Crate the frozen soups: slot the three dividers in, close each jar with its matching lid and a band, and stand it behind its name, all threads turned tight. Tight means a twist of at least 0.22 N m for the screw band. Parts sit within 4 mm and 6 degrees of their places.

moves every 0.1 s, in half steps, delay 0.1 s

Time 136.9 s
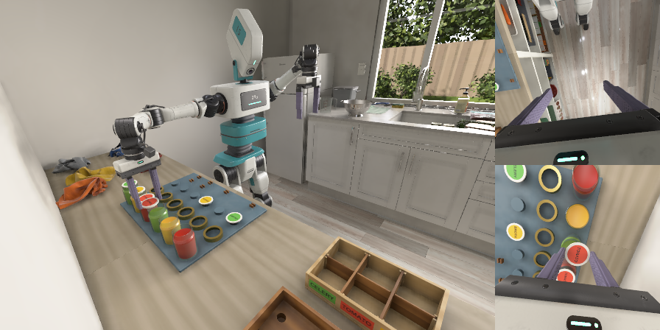C525 R413607408500600500433500426061e400547482 L574563509500600500572500570128e589505582

B549500500
B539500499
B527500499
B514500500
hold
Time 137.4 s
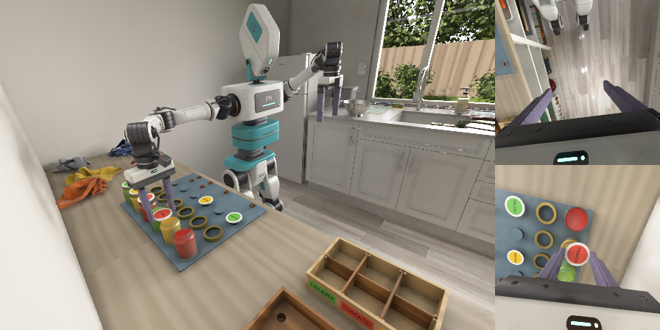C525 R426607394500600500433500426061e414547468 L588563495500600500572500570128e603505568

hold
hold
hold
hold
hold
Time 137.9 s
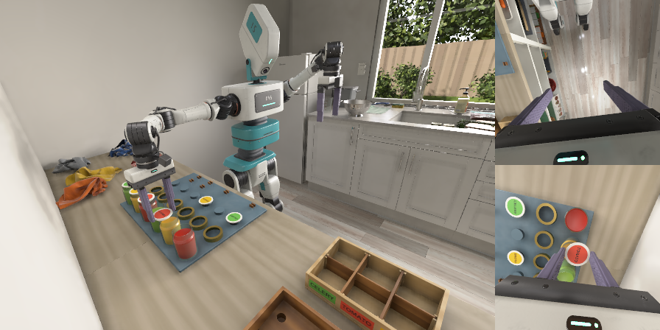C525 R426607395500600500433500426061e413547468 L587563495500600500572500570128e602505568

hold
R517502489
R536504477
R560508466
R571510457
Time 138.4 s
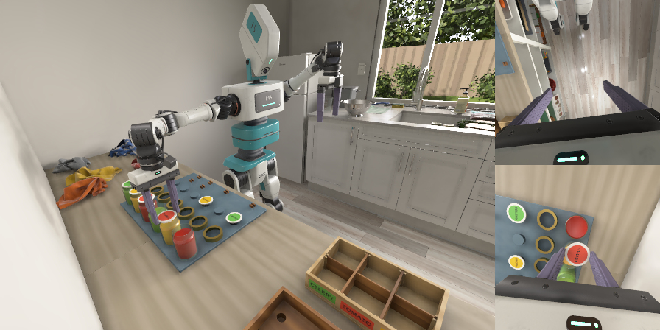C525 R433608390501600500433500426061e420553463 L587563495500600500572500570128e603505568

R561514463
R540520476
R517524489
R503522497500500500512
R499516498
